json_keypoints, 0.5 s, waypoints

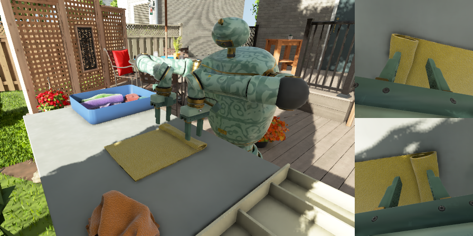R 494 -82 862, 5 0 -100, -99 -9 -5, 49. L 486 112 862, 4 0 -100, 100 3 4, 49. Base. Camera 975 620 1232, -58 -72 -39, -78 62 1
{"right": {"points": [487.6, -81.4, 981.7, 527.8, -78.4, 863.6, 459.3, -84.6, 860.1]}, "left": {"points": [481.6, 111.9, 982.3, 520.8, 113.0, 863.8, 451.9, 111.2, 861.1]}, "base": [0.0, 0.0, 0.000]}

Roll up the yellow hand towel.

{"right": {"points": [448.2, -80.3, 985.8, 508.2, -77.4, 875.9, 438.2, -84.0, 861.0]}, "left": {"points": [441.5, 112.6, 986.9, 500.7, 113.4, 876.5, 430.1, 111.4, 862.1]}, "base": [0.0, -0.5, 0.000]}
